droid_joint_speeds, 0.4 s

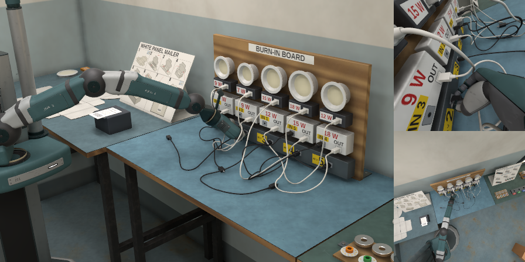R joints -55 61 54 19 99, 512 705 48, -12 87 -48, 85 -16 -50, 4, tips 13 33 124, 16 60 126, 7 43 67. Torso joints 473. Base. Camera 1686 -688 802, -66 65 -38, 71 70 -5

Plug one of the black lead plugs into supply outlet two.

[0.04, -0.24, 0.36, -0.12, -0.01, 0.82, 0.002, -0.005, 0.000, -0.001, 0.016, -0.003, 0.000, -0.002, 0.012, 0.000, 0.000, 0.000, 0.000]
